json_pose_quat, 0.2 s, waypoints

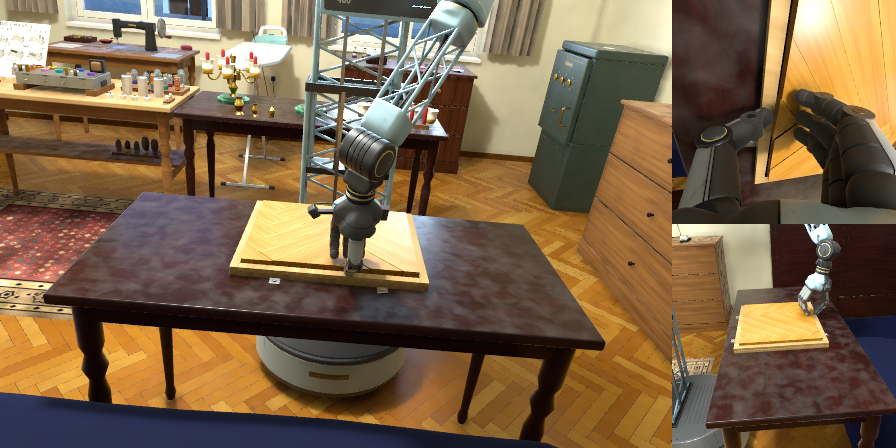R 667 11 53, -25 -4 -97, -96 -13 26, 29, tips 0 -27 175, 30 22 177, 0 26 178, -30 26 178. Camera 1653 -26 612, -90 0 -43, -4 100 8
{"arm": {"position": [0.667, 0.011, 0.053], "rotation": [0.099, 0.747, -0.652, -0.083], "gripper": 0.029, "thumb": [0.000, -0.027, 0.175], "index": [0.030, 0.022, 0.177], "middle": [0.000, 0.026, 0.178], "ring": [-0.030, 0.026, 0.178]}}

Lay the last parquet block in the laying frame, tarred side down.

{"arm": {"position": [0.668, 0.012, 0.059], "gripper": 0.030, "thumb": [0.000, -0.028, 0.176], "index": [0.030, 0.026, 0.178], "ring": [-0.030, 0.027, 0.178]}}
